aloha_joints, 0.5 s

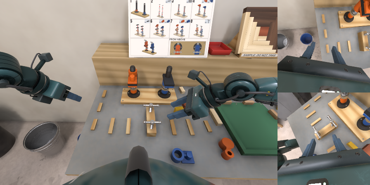R joints 108 67 -119 130 -82 36 -10, 383 -131 146, 21 62 -75, 92 -39 -7, 56. L joints 103 78 -100 133 -104 66 38, 421 259 182, 47 -18 -87, -35 -94 0, 56. Torso joints 369. Base. Head 0 44. Camera 111 0 501, 72 0 -69, 0 -100 0
[1.803, 1.360, -1.748, 2.313, -1.810, 1.145, 0.661, 0.51, 1.879, 1.166, -2.078, 2.268, -1.430, 0.621, -0.175, 0.51, 0.369, 0.000, 0.000, 0.000, -0.001, 0.767]

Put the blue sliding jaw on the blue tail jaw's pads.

[1.796, 1.360, -1.754, 2.314, -1.821, 1.139, 0.665, 0.51, 1.581, 1.424, -1.969, 2.247, -1.021, 0.888, -1.280, 0.51, 0.372, 0.000, 0.000, 0.000, -0.001, 0.767]
